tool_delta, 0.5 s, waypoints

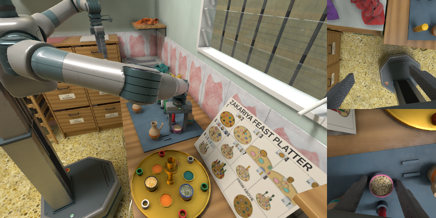R 75 601 674, -1 100 0, -100 -1 -10, 67. L -400 308 1081, 0 100 0, 51 0 -86, 128. Base. Camera 633, 0 57 82, 100 0 0

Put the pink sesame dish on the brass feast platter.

R500500500500500501474 L500500500500500500500 B500500500
